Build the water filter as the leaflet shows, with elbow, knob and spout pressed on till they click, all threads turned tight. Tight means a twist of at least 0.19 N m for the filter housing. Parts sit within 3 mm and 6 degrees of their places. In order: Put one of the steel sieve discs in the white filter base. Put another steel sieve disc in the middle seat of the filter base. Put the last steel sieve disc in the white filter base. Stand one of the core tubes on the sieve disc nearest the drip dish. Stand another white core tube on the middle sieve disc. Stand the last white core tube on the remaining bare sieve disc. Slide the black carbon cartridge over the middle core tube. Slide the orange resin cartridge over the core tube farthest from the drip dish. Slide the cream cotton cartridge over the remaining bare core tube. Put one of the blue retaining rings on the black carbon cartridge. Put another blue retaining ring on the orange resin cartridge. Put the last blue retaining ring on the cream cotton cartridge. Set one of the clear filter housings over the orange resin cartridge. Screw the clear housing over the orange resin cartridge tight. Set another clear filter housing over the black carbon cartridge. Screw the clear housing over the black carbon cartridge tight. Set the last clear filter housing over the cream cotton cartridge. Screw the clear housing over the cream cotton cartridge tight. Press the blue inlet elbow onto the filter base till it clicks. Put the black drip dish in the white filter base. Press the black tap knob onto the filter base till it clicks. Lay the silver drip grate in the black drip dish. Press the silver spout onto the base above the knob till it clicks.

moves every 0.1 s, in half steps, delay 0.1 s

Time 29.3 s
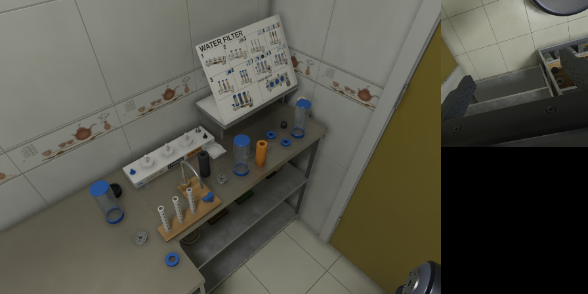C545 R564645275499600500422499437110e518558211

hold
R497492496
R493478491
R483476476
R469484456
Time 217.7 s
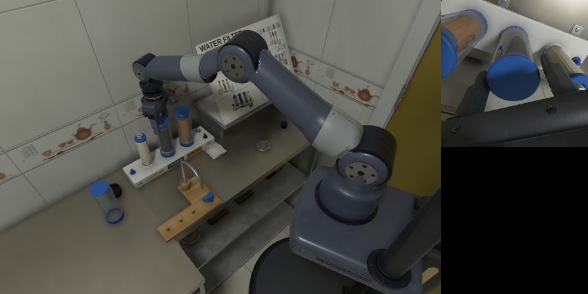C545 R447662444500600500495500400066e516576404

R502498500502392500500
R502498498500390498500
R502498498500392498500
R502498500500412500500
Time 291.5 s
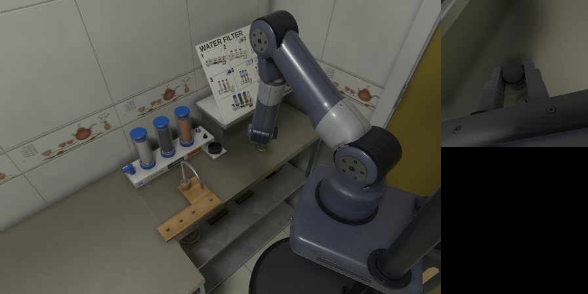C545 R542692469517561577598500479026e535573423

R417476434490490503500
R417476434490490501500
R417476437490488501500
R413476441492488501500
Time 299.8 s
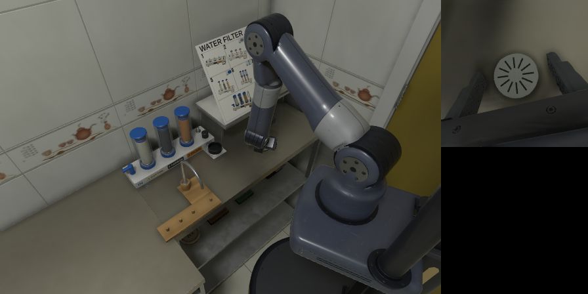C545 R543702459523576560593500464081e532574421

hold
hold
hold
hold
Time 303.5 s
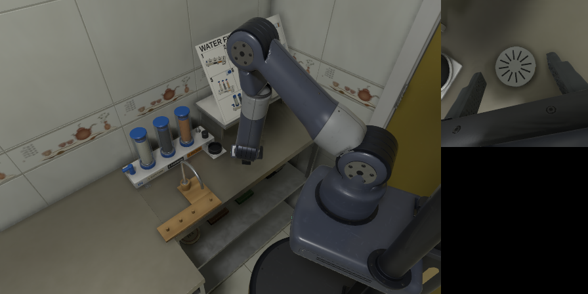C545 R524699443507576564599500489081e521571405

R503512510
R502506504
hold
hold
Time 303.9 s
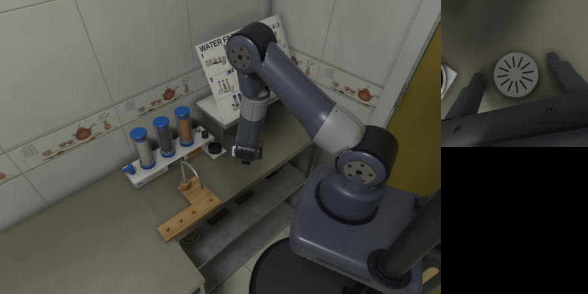C545 R525703446507576564599500488081e520574408

R502498500500500500469
hold
hold
hold
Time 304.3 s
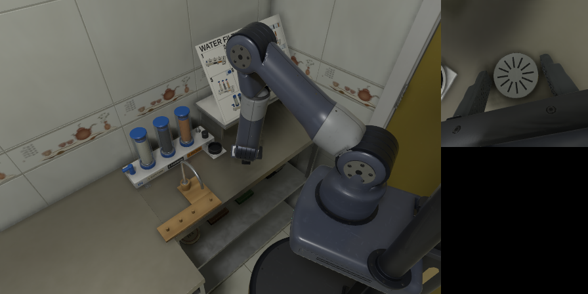C545 R525703446507576564599500488061e521574409

hold
hold
R500496500
R500480500500496500495
R494462499500494500500
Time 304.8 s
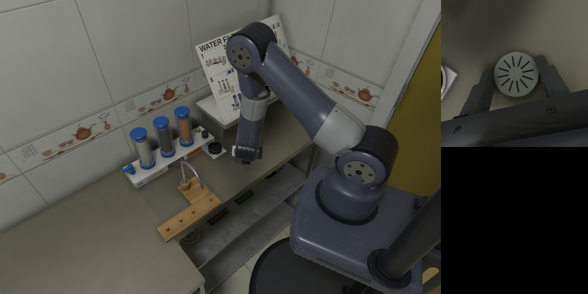C545 R525702446507576564599500488055e521574408

R470446500500488500500
R439438503500482500500
R417446506500478500500
R403460506500476502500
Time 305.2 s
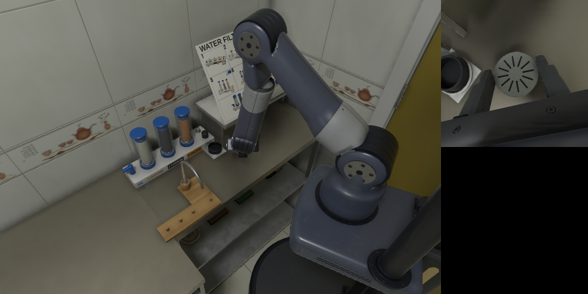C545 R515690447500576564600500499055e526562401

R405480506500478502500
R414494508502480500500
R443512507500484500500
R471524507500490502500
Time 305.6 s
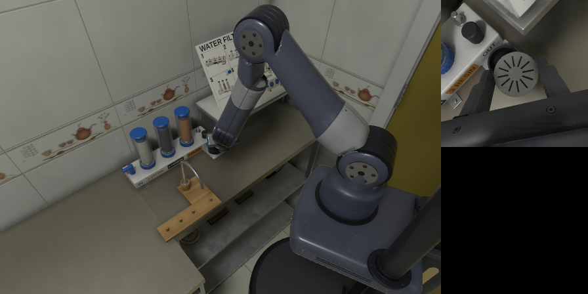C545 R496687448490576564599500515055e523563399

R491524505500494502500
R502516502500496500500
R504508500
R504504500
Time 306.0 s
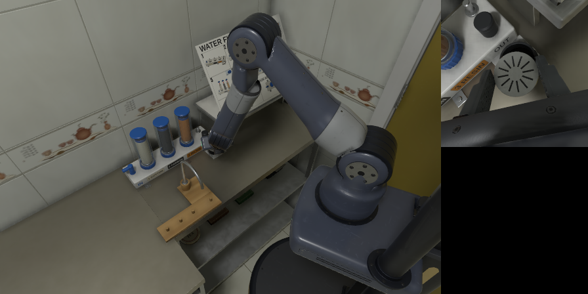C545 R493692449487576563598500520055e521566400

hold
hold
hold
R500502514500498500500
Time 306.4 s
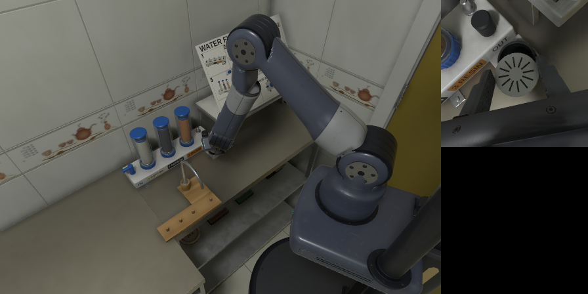C545 R494692450487576563598500519055e521567401

R499506526
R499506528
R499506524
R500508514
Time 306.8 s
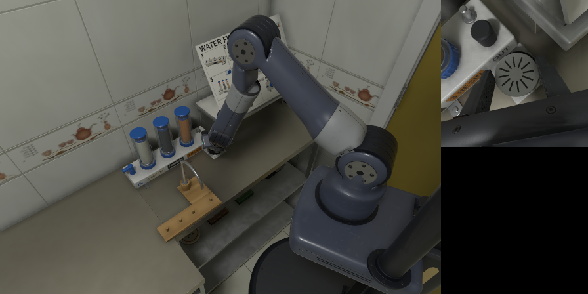C545 R493694455487577563598500520055e521568404

R500508504
R502508498
R502508498
hold
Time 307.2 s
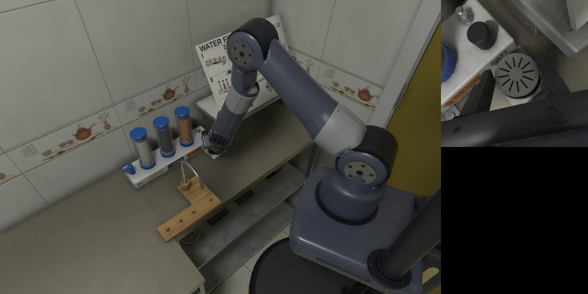C545 R493696456487576563598500520055e521571405

hold
hold
R502498500500500500511
hold
hold
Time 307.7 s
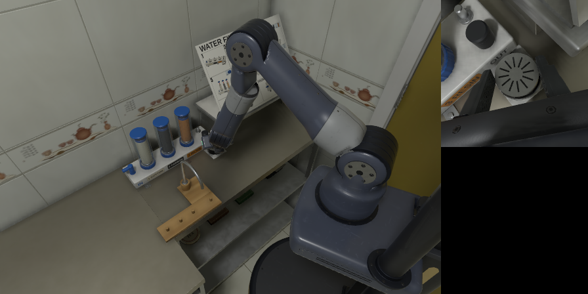C545 R493696456487577563598500520060e521571405

hold
R503490492
R507476479
R508460467
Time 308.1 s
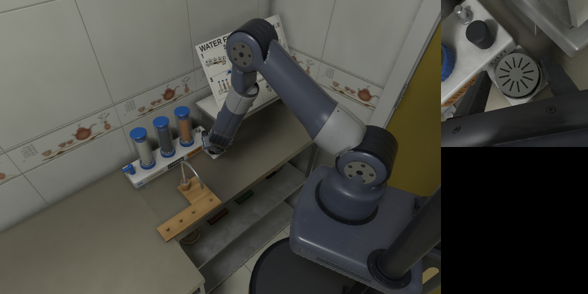C545 R493696455487577563598500520066e521570405

R509446459500500502500
R509440463498508504500
R507434473493520507500
R502430480491528511500
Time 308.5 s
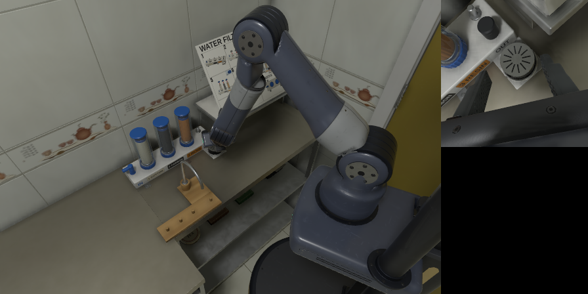C545 R495685447487577563598502518066e525560397

R500428480490530515500
R497426473490532515468
R494430465492534515500
R489436460494534517500
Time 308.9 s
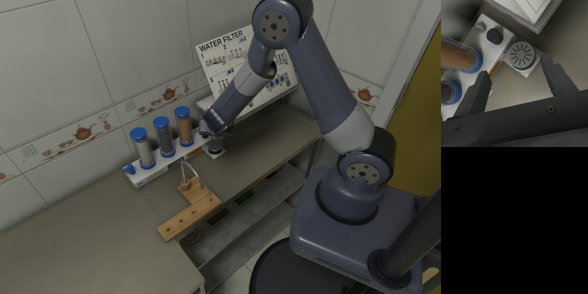C545 R494667441494581559599513492057e536546387

R483442456494534517500
R478448451496534518500
R474458446498532518500
R471466442498532518500
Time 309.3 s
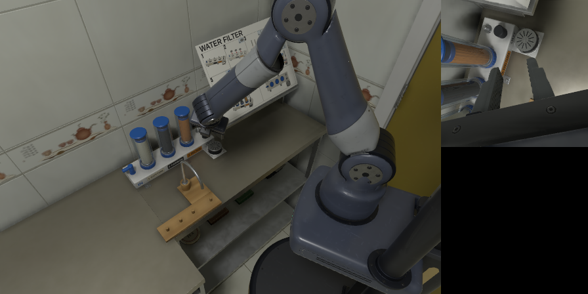C545 R491657432497582557592524470034e540542380

R467474442500532518500
R467482442502532518500
R467486442504532519500
R467490442506532517500
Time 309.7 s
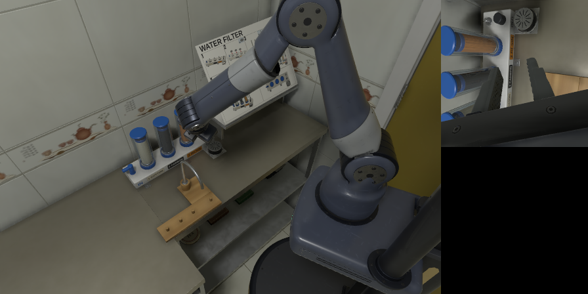C545 R483650418500581558576538447034e538542371

R465494441506534517500
R465498443506534515500
R466500446508532515500
R466506446510530515500
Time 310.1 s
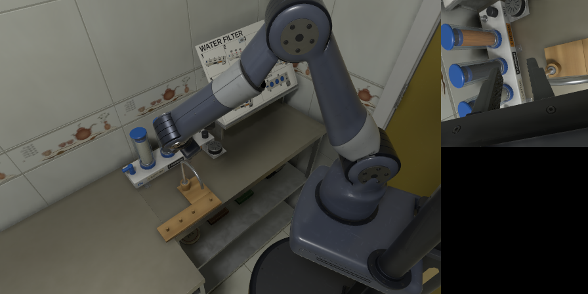C545 R474649405506578562555549432034e531546364

R466512449510532513500
R472520464509530511500
R484528486509524509500
R494532503507518507500
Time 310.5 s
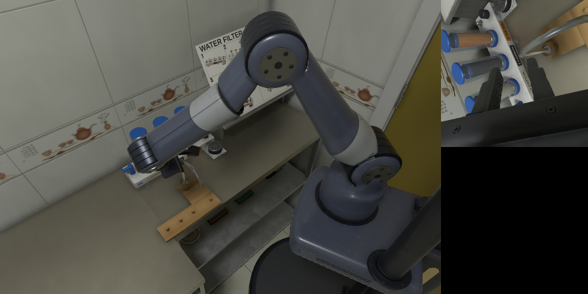C545 R468652396513574565535558427034e523552360

R504530519503510504500
R507524525502504502500
R508516519
R505508509
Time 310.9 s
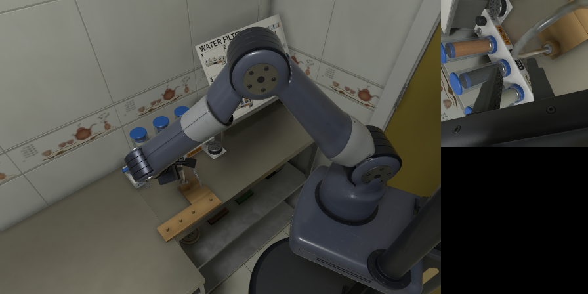C545 R467658398517572567527562426034e518557361

hold
hold
R502498502
hold
hold
